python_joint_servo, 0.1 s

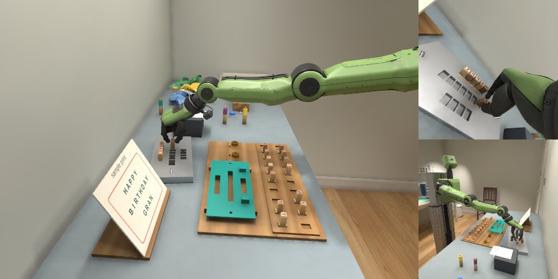R joints 72 10 15 -44 -18, 794 -309 53, 9 -26 -96, 99 8 7, 6, tips 15 32 124, 15 61 126, 7 45 63, -10 43 56. Torso joints 616. Base. Camera 670 597 482, 0 -91 -42, -100 -1 3
arm.servo_j([1.248, 0.182, 0.268, -0.764, -0.308])
arm.gripper.move(0.006)
arm.move_thumb(0.015, 0.032, 0.124)
arm.move_index(0.015, 0.061, 0.126)
arm.move_middle(0.007, 0.045, 0.063)
arm.move_ring(-0.010, 0.043, 0.056)
torso.move(0.616)
base.move(0.000, 0.000, 0.000)

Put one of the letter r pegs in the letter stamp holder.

arm.servo_j([1.179, 0.186, 0.504, -0.933, -0.292])
arm.gripper.move(0.011)
arm.move_thumb(0.015, 0.028, 0.124)
arm.move_index(0.015, 0.065, 0.126)
arm.move_middle(0.007, 0.044, 0.067)
arm.move_ring(-0.010, 0.040, 0.062)
